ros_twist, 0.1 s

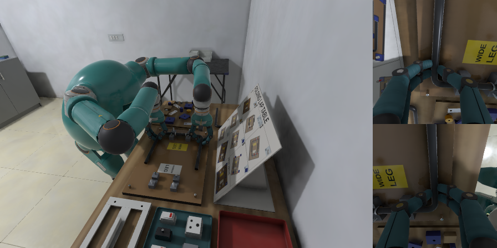R 321 -89 38, 0 0 -100, -99 -17 0, 7, tips 0 -13 144, 12 12 146, -12 12 146. L 526 -52 37, -1 0 -100, -98 -17 1, 7, tips 0 12 145, 12 -12 146, -12 -12 146. Base. Camera 706 -689 563, -30 78 -55, 94 34 -4

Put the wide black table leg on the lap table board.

right_twist: {linear: {x: 0.000, y: -0.004, z: -0.013}, angular: {x: 0.00, y: 0.00, z: 0.00}}
right_gripper: {position: 0.000}
right_thumb: {thumb_x: 0.000, thumb_y: 0.000, thumb_z: 0.000}
right_index: {index_x: 0.000, index_y: 0.000, index_z: 0.000}
right_middle: {middle_x: 0.000, middle_y: 0.000, middle_z: 0.000}
left_twist: {linear: {x: 0.000, y: 0.002, z: -0.019}, angular: {x: 0.00, y: 0.00, z: 0.00}}
left_gripper: {position: 0.000}
left_thumb: {thumb_x: 0.000, thumb_y: 0.000, thumb_z: 0.000}
left_index: {index_x: 0.000, index_y: 0.000, index_z: 0.000}
left_middle: {middle_x: 0.000, middle_y: 0.000, middle_z: 0.000}
cmd_vel: {linear: {x: 0.000, y: 0.000}, angular: {z: 0.00}}
